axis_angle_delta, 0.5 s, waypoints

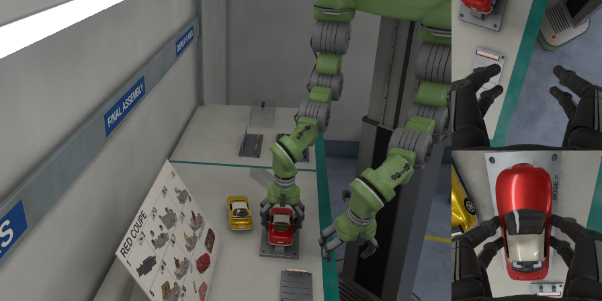R 480 19 45, -8 -8 -99, -70 71 0, 66, tips 18 -42 146, 18 39 146, -18 39 146, -18 -41 146. L 513 279 122, -20 -34 -92, -87 49 0, 75, tips 18 46 147, 18 -46 147, -18 -46 147, -18 46 147. Base. Camera 1337 877 875, -54 -72 -44, -80 60 0

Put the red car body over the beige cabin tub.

right position: 0.0 0.0 -0.1; rotation: -0.06 -0.03 -1.00 0.5; gripper: 7.3; thumb: 0.0 -0.4 0.0; index: 0.0 0.4 0.0; middle: 0.0 0.4 0.0; ring: 0.0 -0.4 0.0
left position: 0.0 0.0 0.0; rotation: 0.99 0.13 0.00 0.1; gripper: 7.6; thumb: 0.0 0.0 0.0; index: 0.0 0.0 0.0; middle: 0.0 0.0 0.0; ring: 0.0 0.0 0.0
base: 0.0 0.0 0.0
